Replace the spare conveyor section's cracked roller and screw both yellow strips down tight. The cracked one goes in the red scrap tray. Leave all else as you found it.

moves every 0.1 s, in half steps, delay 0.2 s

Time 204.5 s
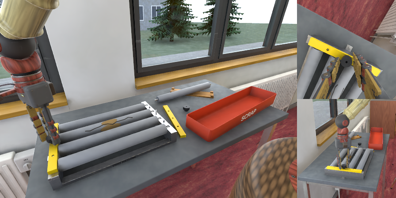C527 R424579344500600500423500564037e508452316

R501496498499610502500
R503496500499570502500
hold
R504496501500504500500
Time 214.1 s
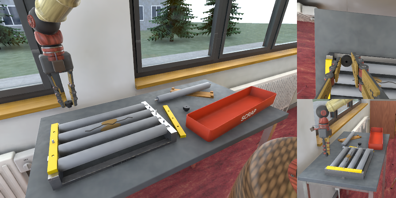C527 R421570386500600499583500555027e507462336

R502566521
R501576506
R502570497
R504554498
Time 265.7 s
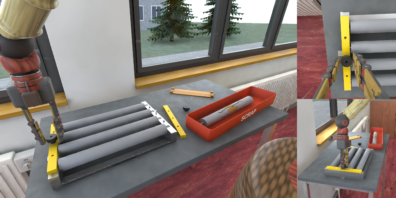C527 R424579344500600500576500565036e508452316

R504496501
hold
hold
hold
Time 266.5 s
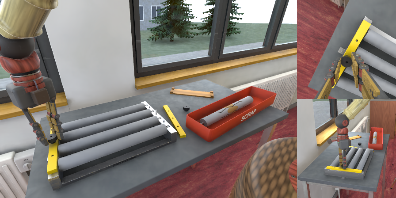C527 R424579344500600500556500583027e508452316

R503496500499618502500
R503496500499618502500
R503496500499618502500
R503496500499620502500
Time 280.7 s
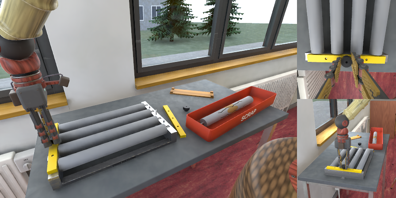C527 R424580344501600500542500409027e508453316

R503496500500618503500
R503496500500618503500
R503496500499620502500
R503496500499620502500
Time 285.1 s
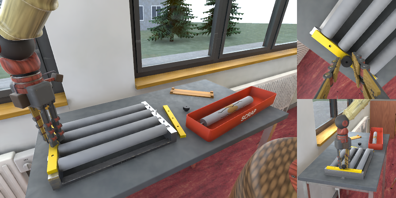C527 R424580344500600500594500467029e508453316

hold
hold
R503496500499546502500
R503496500499592502500
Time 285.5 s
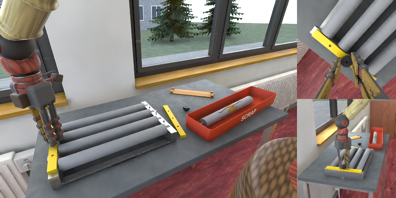C527 R424580344500600500594500467027e508453316

R503496500499608502500
R503496500499610502500
R503496500499610502500
R503496500499610502500
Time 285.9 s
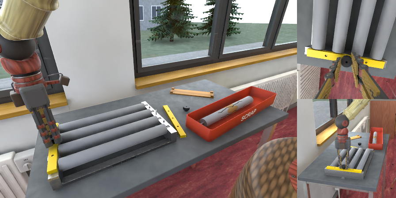C527 R424580344500600500547500412027e508452316

R503496500499610502500
R503496500499610502500
R503496500499610502500
R503496500499610502500
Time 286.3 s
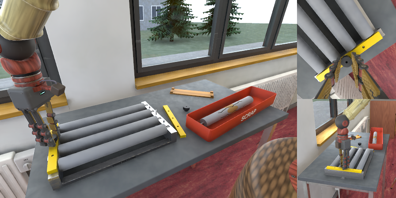C527 R424580344500600500476500403027e508452316

R503496500499610502500
R503496500499612502500
R503496500499612502500
R503496500499612502500
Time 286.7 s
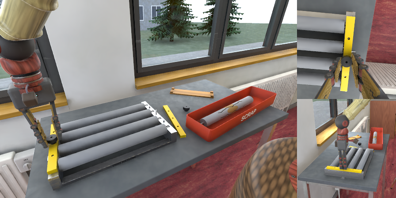C527 R424580344501600500408501461027e508453316

R503496500499612502500
R503496500499614502500
R502496501499614502500
R501496498500606500500
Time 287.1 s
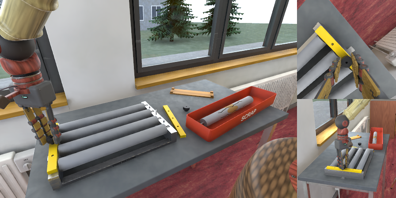C527 R424580344500600500405500531028e508453316

R503496500500568500500
hold
R502496501500506500500
hold
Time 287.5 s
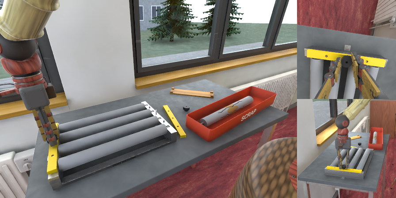C527 R424580344500600500439500580027e508452316

R502496501500502500490
R502496501500508500500
R503496500500534500500
R503496500500562500500
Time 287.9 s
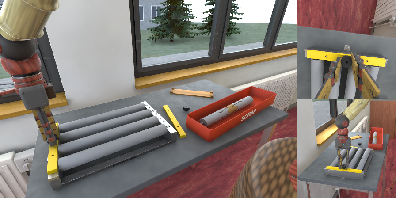C527 R424580344500600500441500581027e508453316

R504496501500576500500
R504496498500574503500
R503496500502548501500
R503496500500520500500
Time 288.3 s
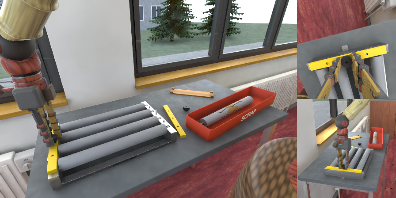C527 R424580344500600500486500599027e508452316

hold
hold
R503496500500502500515
hold
hold
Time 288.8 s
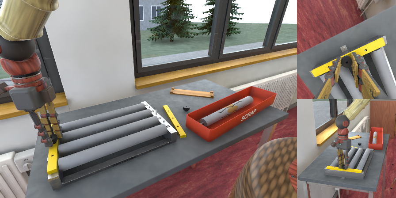C527 R424580344500600500494500600027e508452316

hold
hold
hold
hold
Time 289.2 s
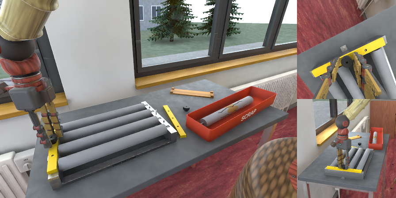C527 R424580344500600500494500600041e508452316

hold
R503484500
R504470501499498502492
R506454502499492502500
R512446504500482500500
R526458511501452498500
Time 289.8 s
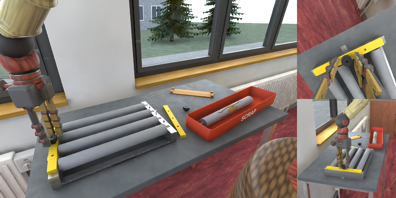C527 R424577344500600500493500600042e510450315

R543478518501420498500
R561492528500402500500
R575496536500396500500
R584496540501392498500
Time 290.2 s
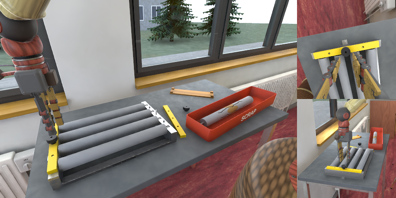C527 R429570346500600500459500591034e514445315

R588496542501392498500
R589496541501392498500
R589498541501392498500
R586498541501392498500
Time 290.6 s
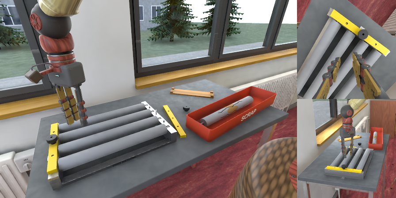C527 R448570356499600500403499525034e527437319

R588496542501392498500
R588496542501392498500
R586496541502394497500
R584498540504396498500
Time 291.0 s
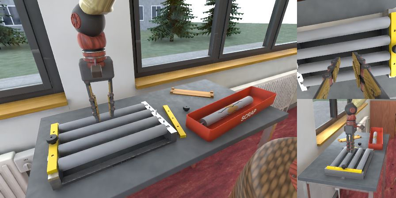C527 R465570364499600499410499456034e535434321

R583498539503396500500
R586498538501396498500
R584496540501396498500
R583496542501396498500
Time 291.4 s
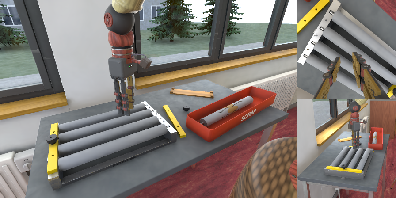C527 R485570374499600500478499403034e547430324

R584498540502396497500
R584498540504396498500
R583500539501396498500
R580502539501396498500
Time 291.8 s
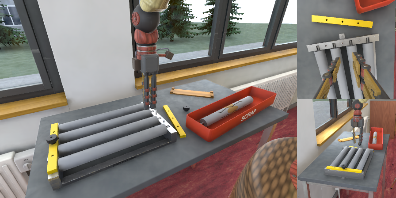C527 R501570381499600499544500410034e553428326

R573516535501394498500
R562532529501392498500
R545536522504408498500
R530526514503432500500
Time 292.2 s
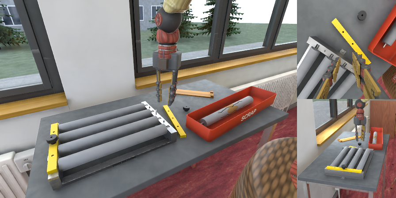C527 R518572389499600499595501468034e560428329

R515512506501460498500
hold
R501498498
hold
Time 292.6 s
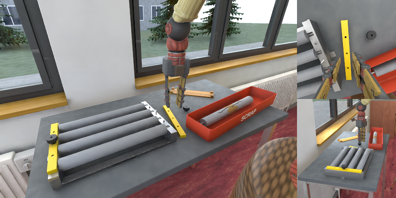C527 R525578393499600499598501520034e561430333

hold
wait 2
R498498499
hold
hold
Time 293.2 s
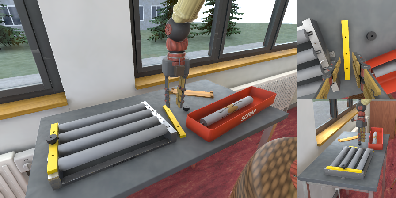C527 R525578393500600500598500521034e561430333

hold
R503504500
R503516500500498500500
R503534500
